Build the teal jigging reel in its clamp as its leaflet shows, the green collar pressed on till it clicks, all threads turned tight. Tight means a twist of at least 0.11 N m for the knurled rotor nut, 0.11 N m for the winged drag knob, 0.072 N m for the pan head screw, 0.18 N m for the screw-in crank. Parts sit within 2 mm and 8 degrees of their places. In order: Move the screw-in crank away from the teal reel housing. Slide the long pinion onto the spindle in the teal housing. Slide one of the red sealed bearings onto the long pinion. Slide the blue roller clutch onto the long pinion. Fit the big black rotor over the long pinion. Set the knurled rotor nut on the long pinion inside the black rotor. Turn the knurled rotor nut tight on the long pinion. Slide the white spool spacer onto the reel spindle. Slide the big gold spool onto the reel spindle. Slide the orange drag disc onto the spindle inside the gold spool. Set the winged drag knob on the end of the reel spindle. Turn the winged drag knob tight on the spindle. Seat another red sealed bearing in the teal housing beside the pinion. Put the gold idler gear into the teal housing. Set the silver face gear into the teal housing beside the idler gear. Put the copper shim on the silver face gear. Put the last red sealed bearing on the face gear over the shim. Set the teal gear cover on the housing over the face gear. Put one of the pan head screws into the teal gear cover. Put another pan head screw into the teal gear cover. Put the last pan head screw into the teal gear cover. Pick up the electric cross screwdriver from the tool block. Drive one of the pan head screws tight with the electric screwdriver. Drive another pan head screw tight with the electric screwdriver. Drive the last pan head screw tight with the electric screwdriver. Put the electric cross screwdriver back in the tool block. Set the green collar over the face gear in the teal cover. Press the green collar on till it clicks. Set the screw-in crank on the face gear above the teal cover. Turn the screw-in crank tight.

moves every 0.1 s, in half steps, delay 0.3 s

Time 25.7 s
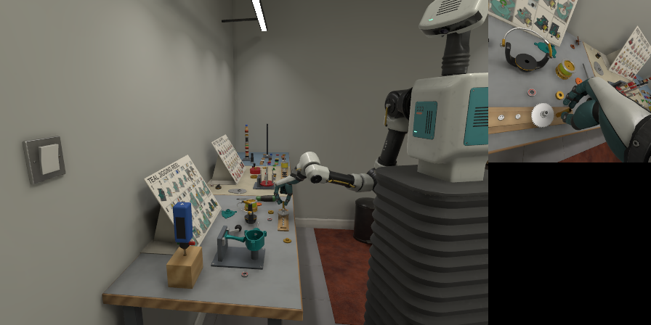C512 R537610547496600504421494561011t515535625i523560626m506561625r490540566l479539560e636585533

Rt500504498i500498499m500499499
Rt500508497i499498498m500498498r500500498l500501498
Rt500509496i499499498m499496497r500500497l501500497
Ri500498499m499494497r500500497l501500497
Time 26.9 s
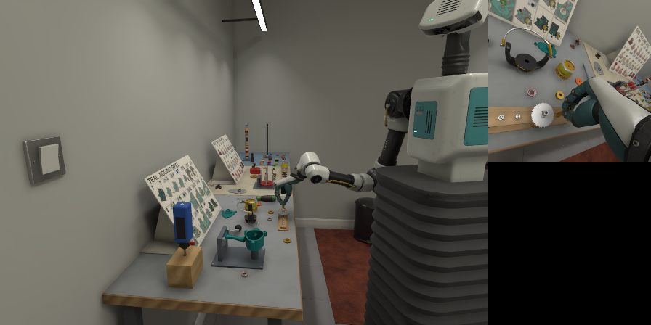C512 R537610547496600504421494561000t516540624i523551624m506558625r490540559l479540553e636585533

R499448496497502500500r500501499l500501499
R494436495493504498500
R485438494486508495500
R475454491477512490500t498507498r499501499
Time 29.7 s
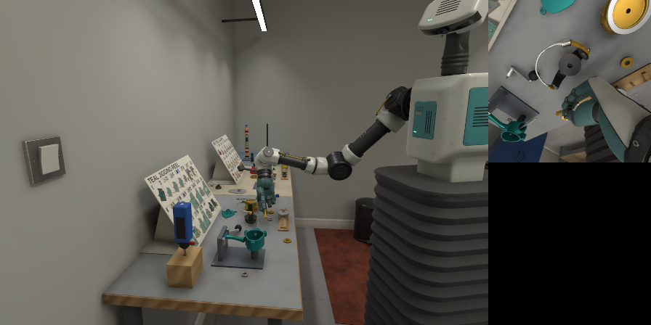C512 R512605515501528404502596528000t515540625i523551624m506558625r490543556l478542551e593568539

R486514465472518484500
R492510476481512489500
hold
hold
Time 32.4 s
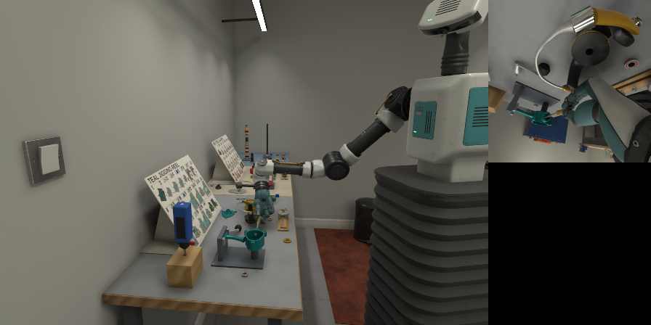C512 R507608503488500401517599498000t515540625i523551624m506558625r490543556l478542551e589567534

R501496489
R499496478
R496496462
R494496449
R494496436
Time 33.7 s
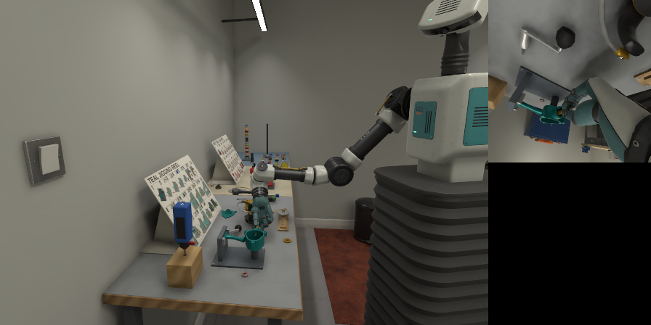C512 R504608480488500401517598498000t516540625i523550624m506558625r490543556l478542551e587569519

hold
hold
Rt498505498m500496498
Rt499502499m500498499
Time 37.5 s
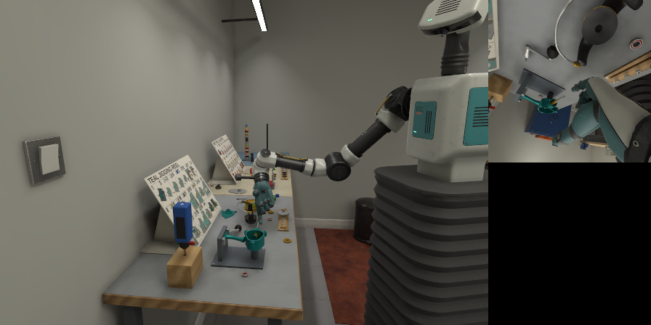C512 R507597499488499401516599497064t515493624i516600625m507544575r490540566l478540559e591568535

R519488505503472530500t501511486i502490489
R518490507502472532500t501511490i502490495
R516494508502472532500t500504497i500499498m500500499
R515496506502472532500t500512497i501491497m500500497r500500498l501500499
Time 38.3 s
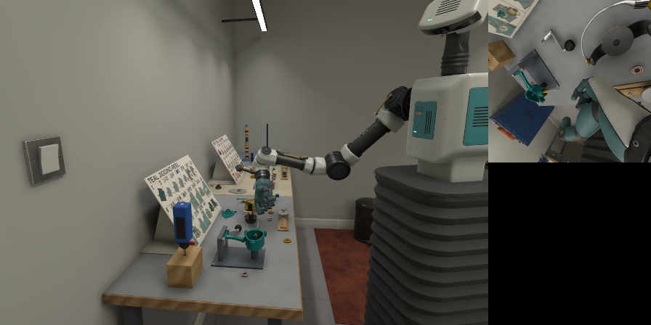C512 R514595501524505403476597499017t516524606i517569606m507544573r490540565l479540559e591567537

R513498510502474532500t501513496i502486495m500500497r500500497l500500497
R510498510502474532500t500499500i500501500m500500501r500499500l501500500
R512498509502472532500i499507502m500500502r500500501l500500501
R512498509502472532500
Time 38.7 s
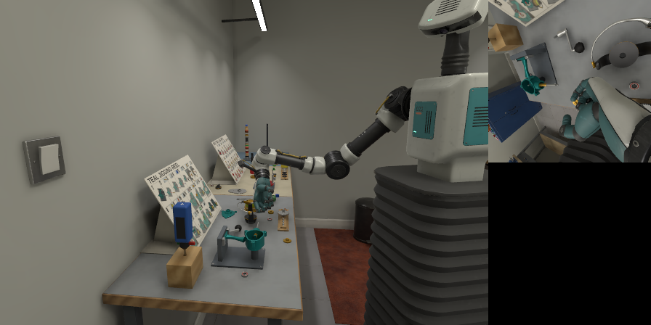C512 R517595504540513409457590494014t517526606i518566606m506544573r490540566l479539559e591566538

R511498511502472532500t500498501
R511500511502472532500
R511500511500472530500
R510500510500472530500
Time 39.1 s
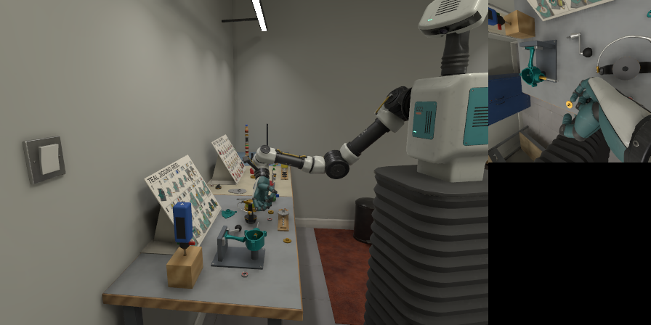C512 R520596506552524418440579485017t517524606i517569607m506544574r490540566l479539559e590566538

R509500511500470530500
R509500511502470529500
R509500511502470529500
R509502511500472530500
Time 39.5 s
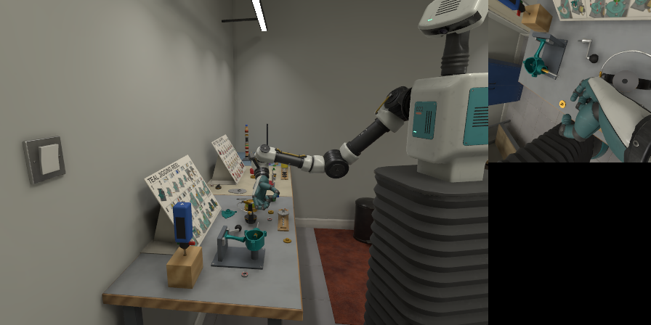C512 R522597509561536429429565472017t517525607i517570607m506544574r490540566l478539559e590565539

R507502512500472530500
R507502512500470530500
R506502511500470530500
R506502511500470530500
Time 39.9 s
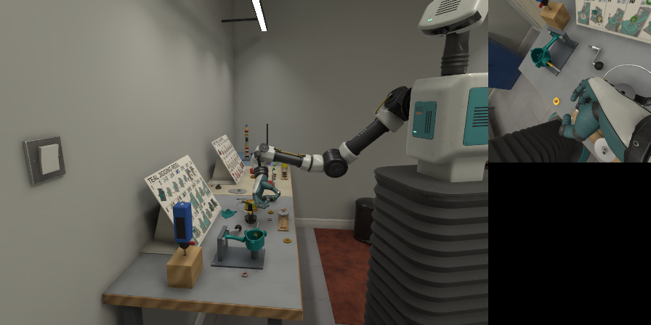C512 R523599513565549442425550458017t517525607i517570607m506544574r490540566l478539559e589565539

R504502512502470529500
R504502515502470529500
R503504513502470529500
R503504513501470527500
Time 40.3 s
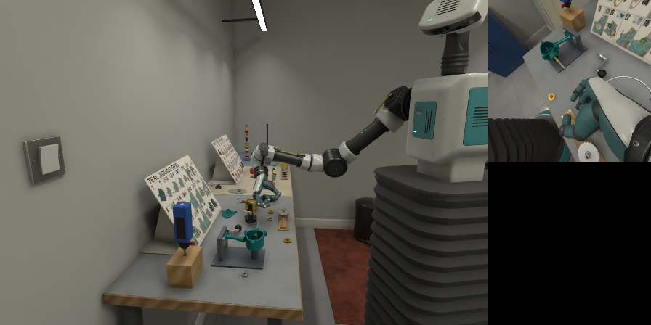C512 R524600516564563456426535443017t517525607i517570607m506544574r490540566l478539559e589564539

R503504513501468527500
R503504513499468528500
R503506513499468528500
R501506514501468527500
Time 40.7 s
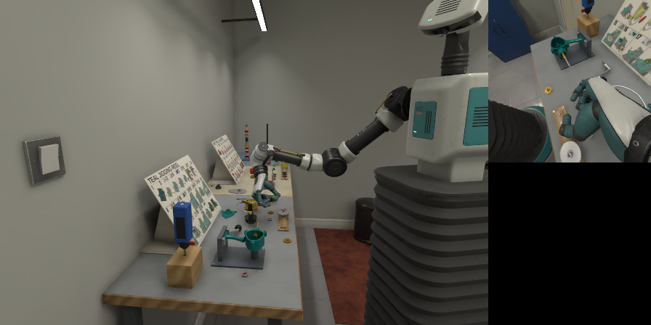C512 R523602519559575469434522428017t517525607i517570607m506544574r490540566l478539559e588564539

R499506516501468527500
R498506514501468527500
R499508516501468527500
R498506514501470527500
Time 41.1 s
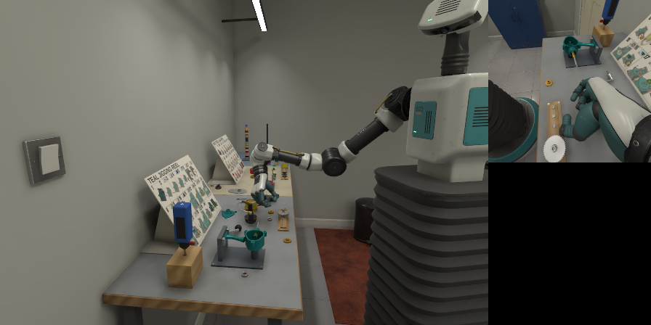C512 R523605523549585481448511415017t517525607i517570607m506544574r490540566l478539559e587563539

R497506515501468527500
R497508515501468527500
R497508515501468527500
R498508517501468527500
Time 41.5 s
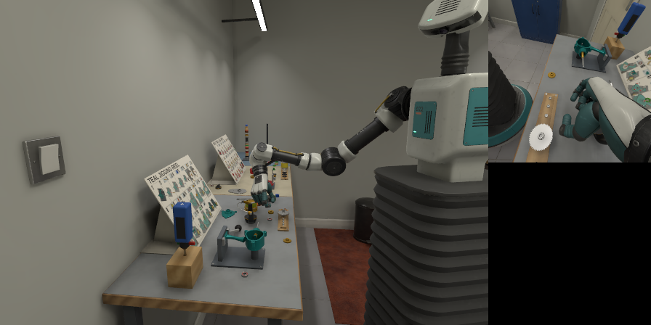C512 R521607527535593490466503406017t517525607i517570607m506544574r490540566l478539559e587563539

R496508518502468526500
R496508518502468526500
R495508516501468527500
R497508515500468526500
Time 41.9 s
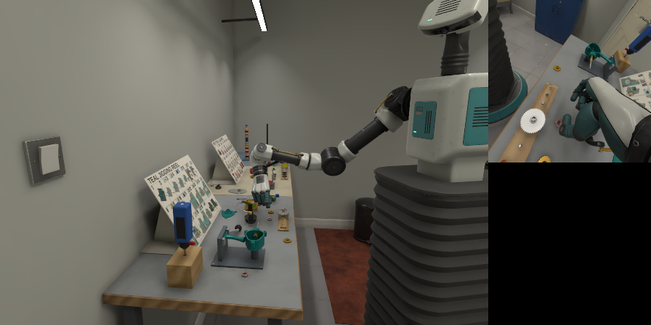C512 R520609530519598497488499401017t517525607i517570607m506544574r490540566l478539559e587563539

R499506511501478517500
hold
hold
hold
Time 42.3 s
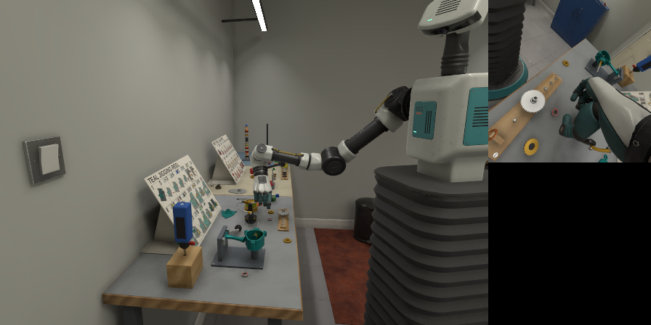C512 R518612534502600499509499400017t517525607i517570607m506544574r490540566l478539559e588563540

R511522494
R518548491
R518556491
R510542493
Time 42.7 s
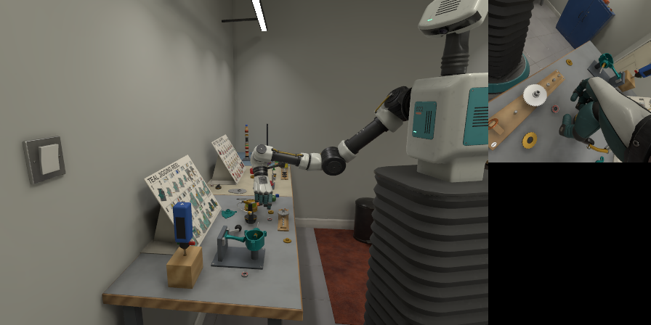C512 R518613534500600500511500401017t517525607i517570607m506544574r490540566l478539559e588563540

R505530496
R503522498
R502512499
R502506499
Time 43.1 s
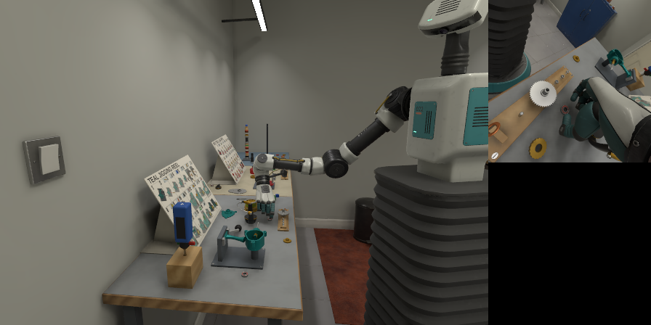C512 R520623533500600499511499401017t517525607i517570607m506544574r490540566l478539559e589565538

hold
hold
hold
hold
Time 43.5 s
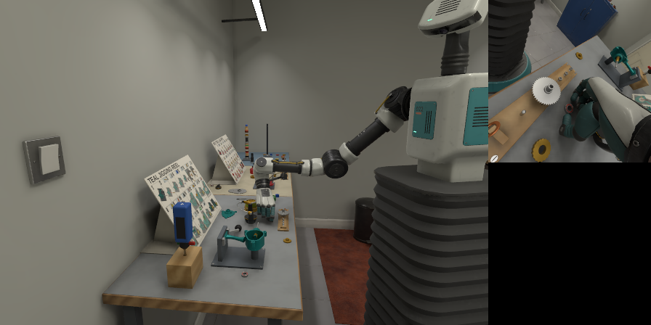C512 R520626533500600500511500401017t517525607i517570607m506544574r490540566l478539559e589565537

Rt500505500i500495500
hold
Ri500495500
Ri500495500
Rt500501500i501495500
Rt500502500i501495500
Rt500503500i500495500
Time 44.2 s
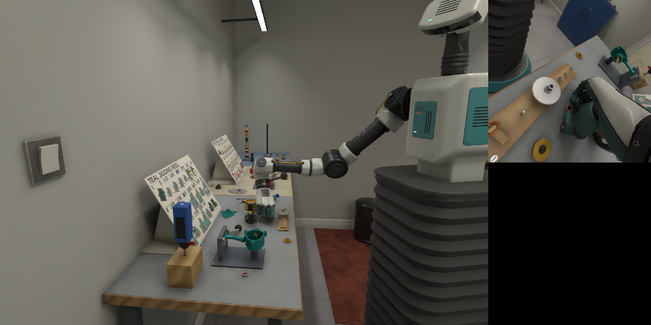C512 R520626533500600500511500401010t517529607i517565608m506543574r490540566l478539559e589565537

Rt500504500i500495500
Rt500501499i500498499m500500499
Rt501503497i501496497m500500497r500500497l500501498
Rm500500497l501500497
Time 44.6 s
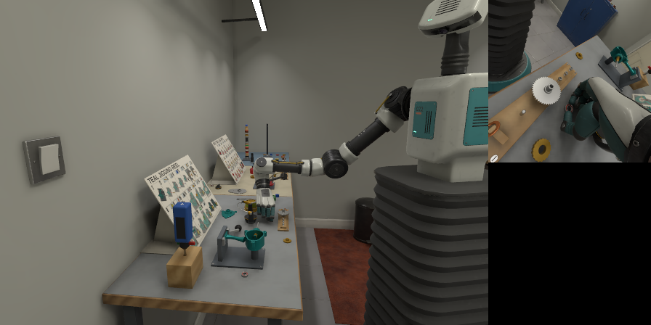C512 R520626533500600500511500401006t517531607i518560609m506543574r490540566l478539559e589565537

Rt500505498i501494497m500500497r500500497l501501497
Ri501493497m500500497r500500497l501501498
Rm500500497r500500497l500500498
Rm500500497r500500497l500500498
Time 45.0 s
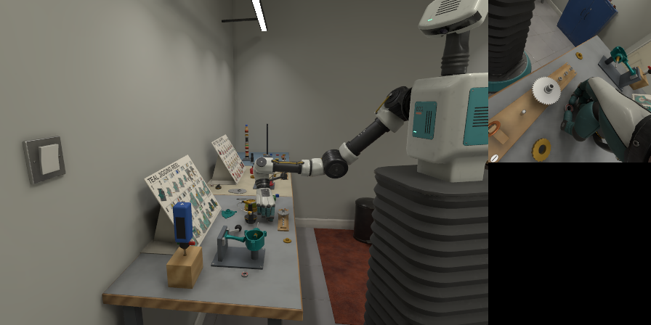C512 R520626533500600500511500401006t518532606i518561608m506544571r490540563l479539557e589565537

hold
R503494498m500500497r500501497l500501498
R503486498
R502470499500502497500m500500497r500501498l500501498
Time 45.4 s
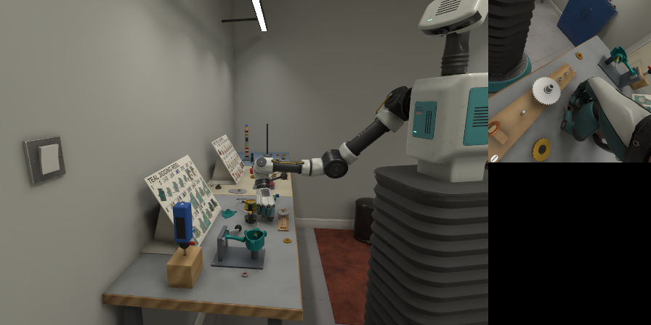C512 R520626533500600500511500401006t518531607i518561608m506544568r490540560l479540554e589565537

R503448498501506494500
R502438493501514489500m500501498r499501499l500501498
R505446491501524482500
R506460488499530476500
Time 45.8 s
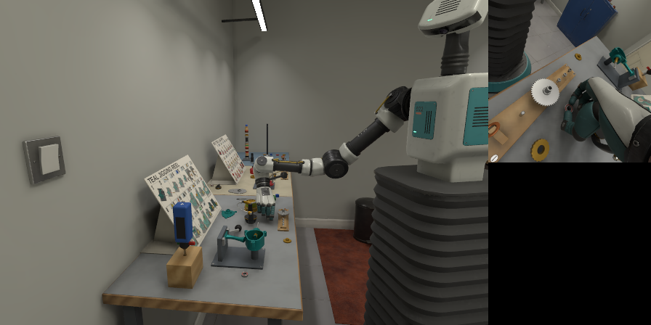C512 R520622533501600500510500401006t518531607i518560608m506544564r490541557l478541552e589565538

R506472485498532474500r500501499
R508478484500532474500
R508482484500532474500
R509484483500534474500
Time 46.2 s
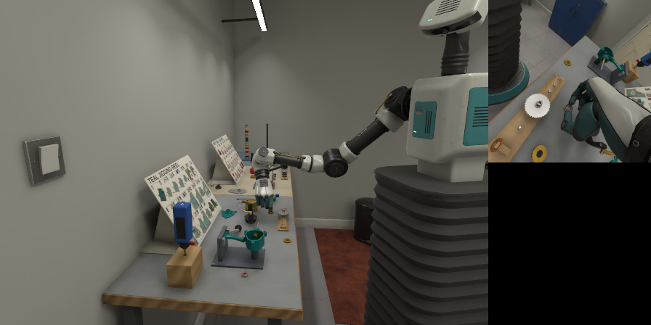C512 R521613531514599499494499400006t518531607i518560608m506545563r490542557l478542551e589564540

R509486483500534474500
R508488484500532474500
R508488484500532474500
R507488482500532474500
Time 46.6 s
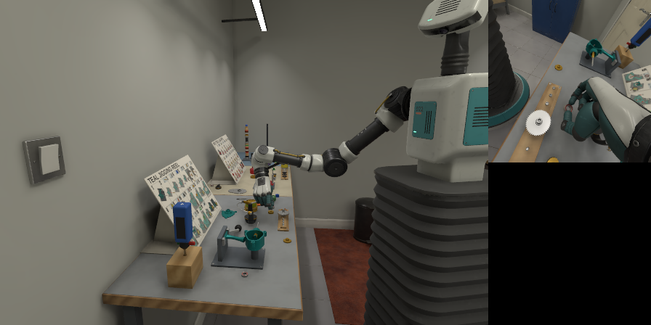C512 R523610528531595494472503404006t518531607i518560608m506545563r490543556l478542550e590565540

R507490482500532474500
R507490482500532474500
R507492482500532474500
R505492481500532474500
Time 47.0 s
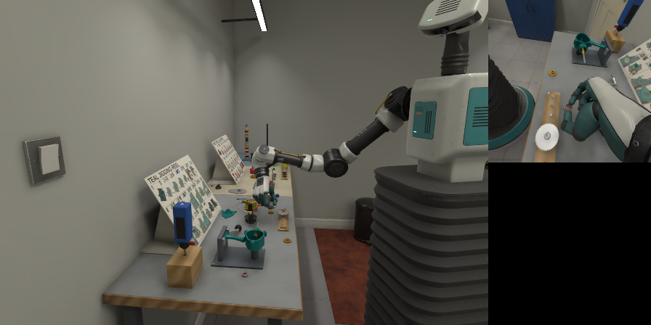C512 R525608525545588486453510412006t518531607i518560608m506545563r490543556l478542550e590565539

R503492480499532473500
R503492480501530472500
R503492480501530472500
R503494480500530474500
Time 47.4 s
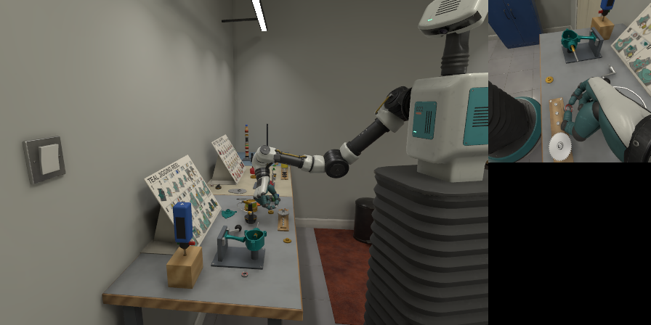C512 R526607521556579475437520425006t518531607i518560608m506545563r490543556l478542550e591566539

R501494482500530474500
R501494482501530472500
R501494482501532472500
R501494482501532472500
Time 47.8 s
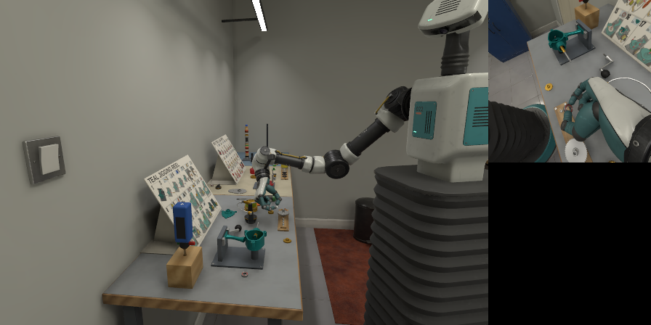C512 R526606517563568462428533439006t518531607i518560608m506545563r490543556l478542550e591566538

R501494482501530472500
R499494483499528473500
R499494483499530473500
R499494483500530470500
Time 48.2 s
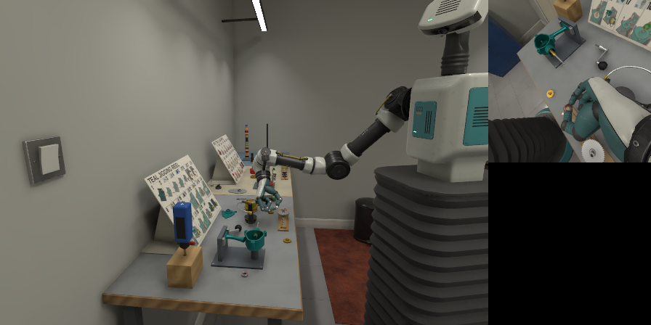C512 R526605513566555449425548455006t518531607i518560608m506545563r490543556l478542550e592567538

R499494483500530470500
R497494482500528470500
R498494484498528471500
R497494482498530471500
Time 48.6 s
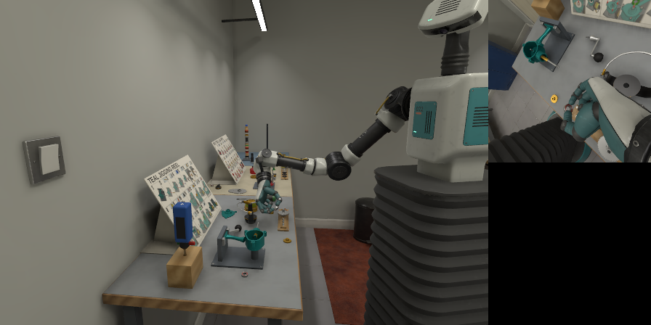C512 R525604510564542435428562469006t518531607i518560608m506545563r490543556l478542550e592568537

R498496484500530470500
R498496484500528470500
R498496484500528470500t498504498
R495496484498528471500
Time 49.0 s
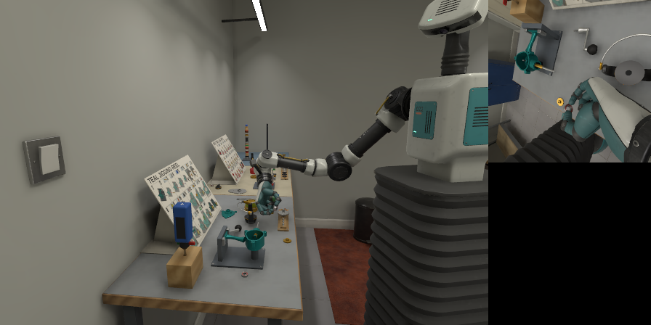C512 R524603506557529423437576482006t518531607i518560608m506545563r490543556l478542550e593569537

R493498485498528471500
R493498485500528470500
R493500485500528470500
R493500485498528471500
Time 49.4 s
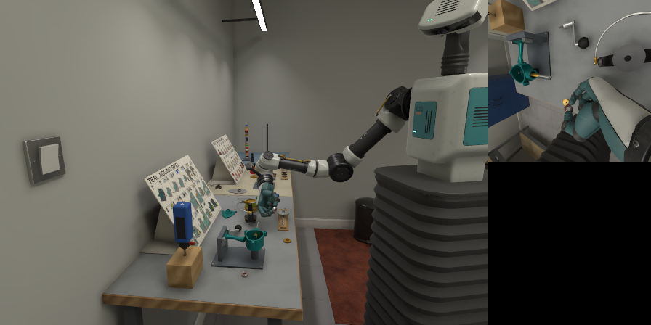C512 R522602503546517413452587492006t516531607i518560608m506545563r490543556l478542550e594570536

R492500486497530470500
R489502486497530470500
R489502486498528471500
R485504484498528471500t501505497
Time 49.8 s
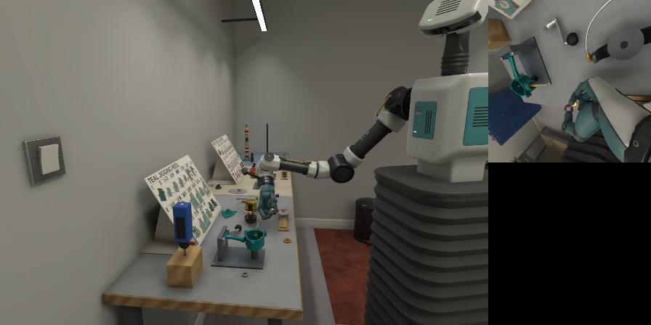C512 R520603500530508405470595499006t516531607i518560608m506545563r490543556l478542550e595570536

R482506483498528471500
R479508483498528471500
R475510484498530471500
R472514484498530471500
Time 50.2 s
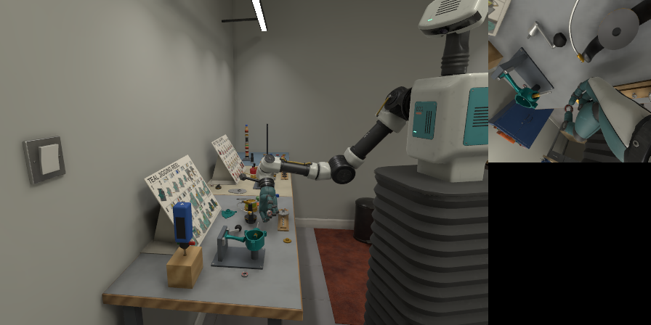C512 R516604497512502401490600501006t516531607i518560608m506545563r490543556l478542550e595571534

R471516482496528472500
R478514484497522480500
R488506491500512490500
hold
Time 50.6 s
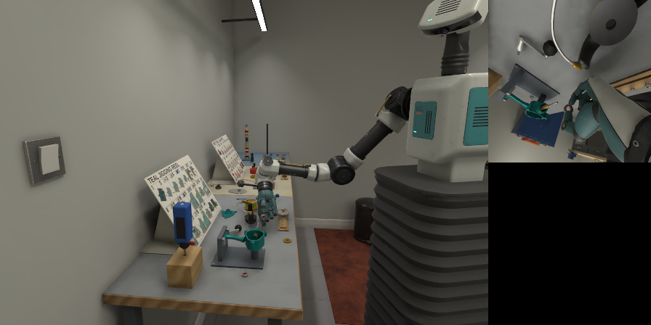C512 R510607494493500400510599499006t517531607i518560608m506545563r490543556l478542550e592570530

hold
hold
R505500486504514499500
R502500470507528500500
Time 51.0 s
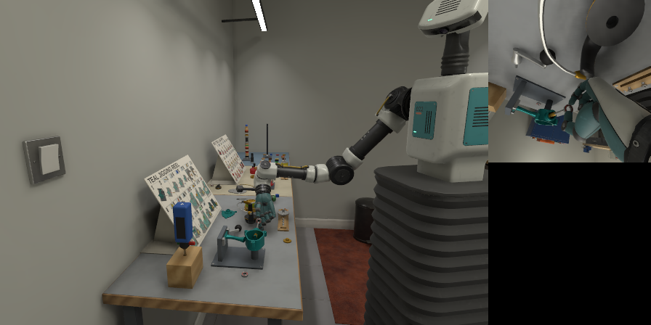C512 R507608493485500401517598497006t517531607i518560608m506545563r490543556l478542550e591570529

R501498449504524499500
R495494438
R492496438500504500500
R491496446
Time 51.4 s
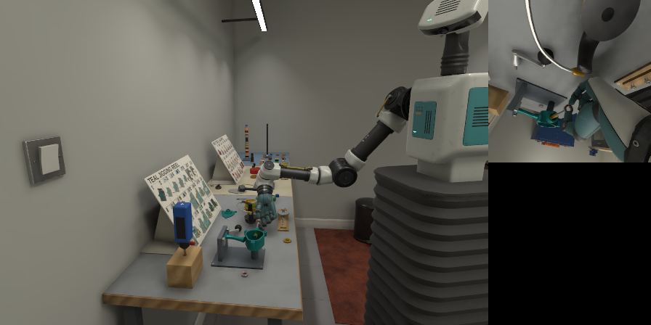C512 R507609490474503403518598499006t517531607i518560608m506545563r490543556l478542550e598575526

R496496462
R499496478
R503498490
hold
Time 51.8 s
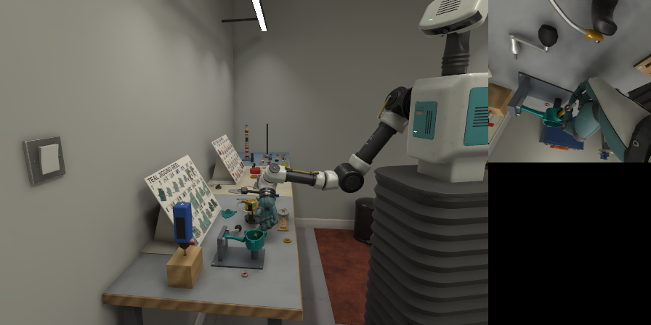C512 R505609478471503404518598498006t517531607i518560608m506545563r490543556l478542550e597576518

hold
hold
R500496480
R498496464
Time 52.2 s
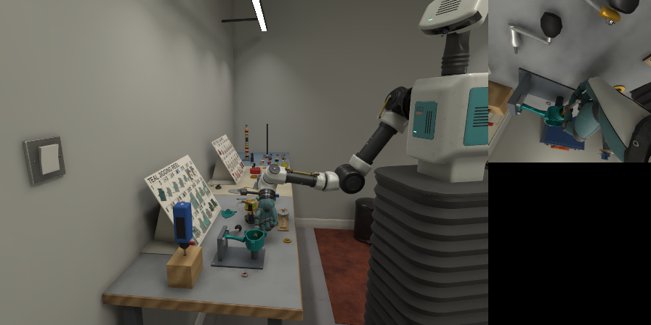C512 R505609477471503404518598498006t517531607i518560608m506545563r490543556l478542550e597576518

R496496462
R497496477
R500496490
hold
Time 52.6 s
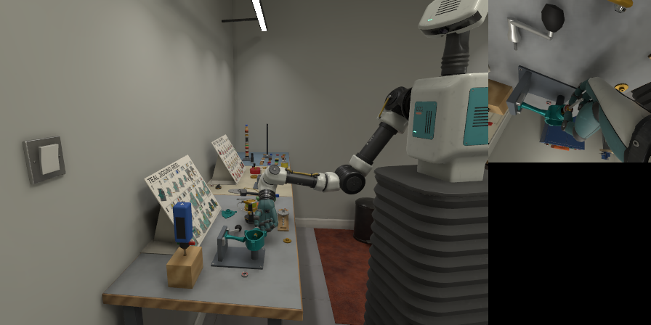C512 R504609473471503404518598498006t517531607i518560608m506545563r490543556l478542550e596576514

hold
Rt500503499i501497499
Rt500500499i500499500
Rt500498500i500502500
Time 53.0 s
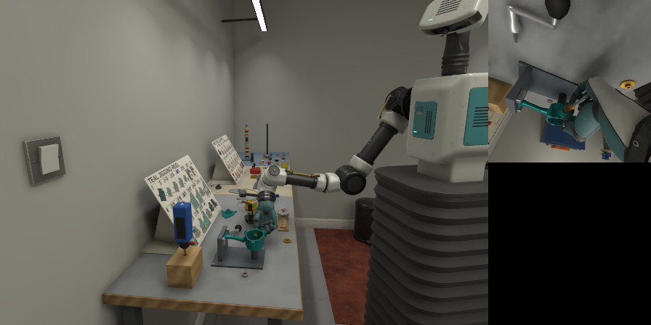C512 R504609471471503404518598498006t517531607i518560608m506545563r490543556l478542550e596576513

Rt500496500i499504500
Rt500497500i499505499m500500501
Rt500499500m500499505r500498503l500499501
R505496516t500501500i500501500m500499506r500497503l501497503
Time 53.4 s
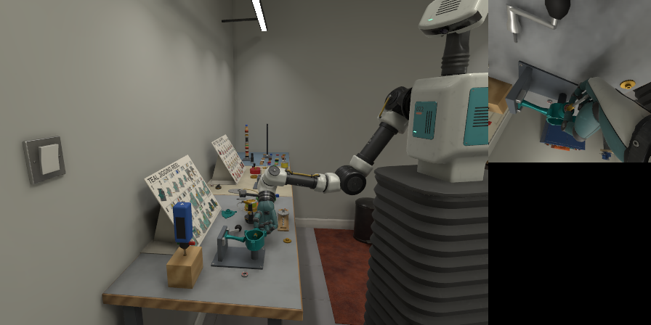C512 R504609471471503404518598498008t517530607i518561608m506545563r490543556l478542550e596576513

R509496548m500500506r500499505l500499504
R515496575m500500506r500500504l500499503
R515496585r500500503l501499506
R514486577m500500503r500500502l501499504
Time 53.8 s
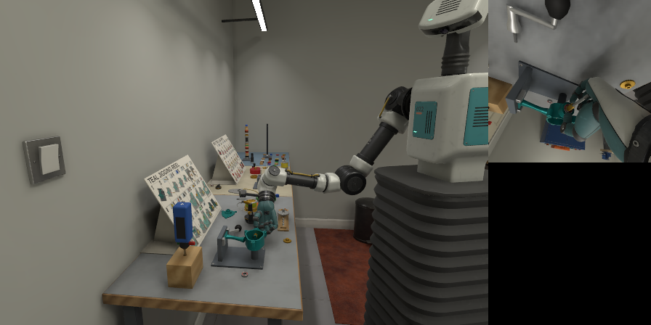C512 R504609473471503404518598498011t517528607i517565608m506544568r490540559l478540553e597576516

R511462567r500500502l501500504
R509446548m500500501r500500502
R508444530r500500502
R504458512r500500502
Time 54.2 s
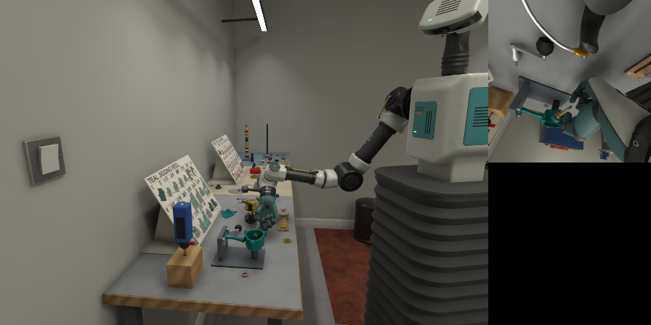C512 R507607489471503404518598498010t517529607i518565608m506543573r490540563l479539558e599575529

hold
R502492499
R502496499
hold
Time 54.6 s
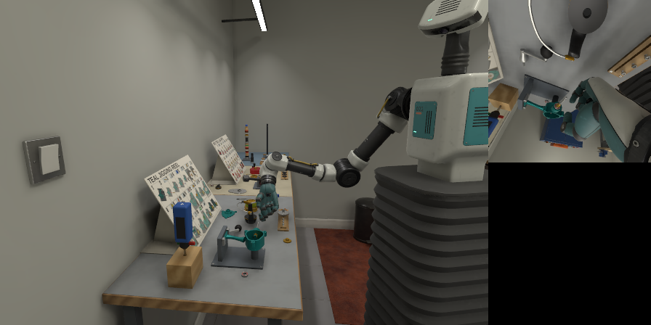C512 R508598494471504404518598498010t517529607i518565608m506543574r490540565l479539560e599574534

R504498505501498502500t500495500i499504500
R510502530513496507500
R519508561528496514500i500503499
R527510580536494518500
R529512584538494516500
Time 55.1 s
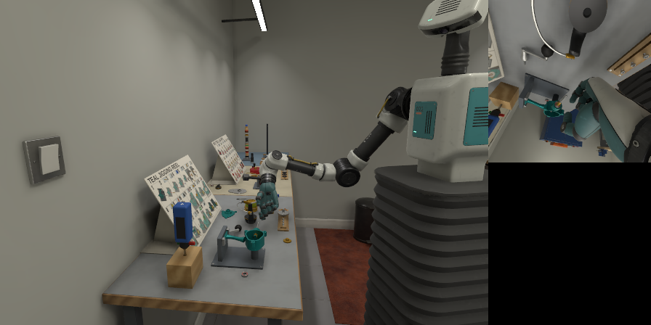C512 R508598495472504404517599499014t517526607i517567608m506543574r490540566l479539560e600574535

R526510583538494516500
R526510583538492516500
R526510583538492516500
R529510584538492513500
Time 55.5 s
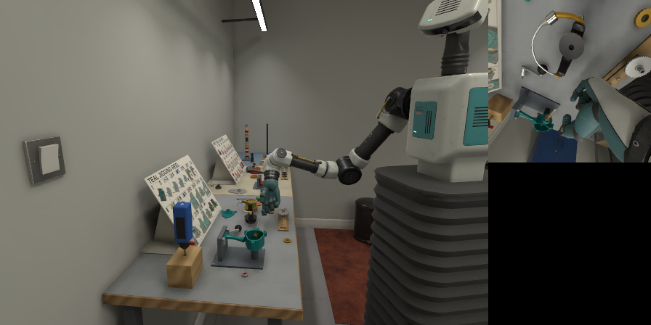C512 R512602511474524406506597523017t517524607i517569607m506543574r490540566l479539560e607573544

R530510585538492513500
R529508586540490512500
R530508588540490509500
R530508588539490508500
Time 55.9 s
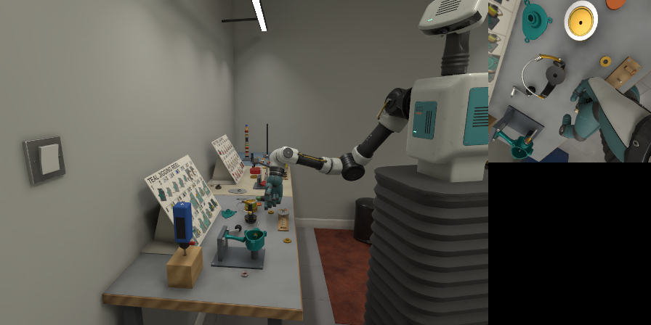C512 R518605528475545414494588547017t517524607i517569607m506543574r490540566l479539560e614571554

R532508587539490505500
R530506588539488505500
R530504588540488502500
R528502589540488499500
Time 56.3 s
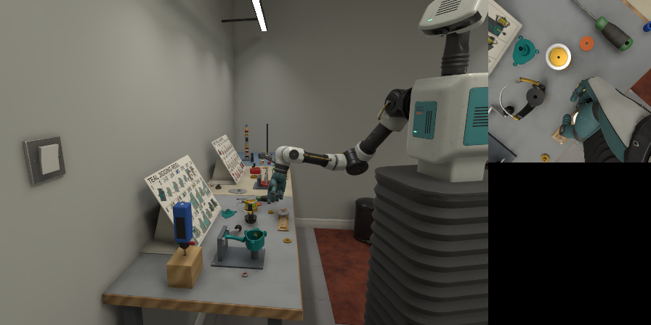C512 R523608547477564427485572568017t517524607i517569607m506543574r490540566l479539560e621567562

R528500589540488497500
R528498589540488497500
R527498588539488495500
R526498586539488495500
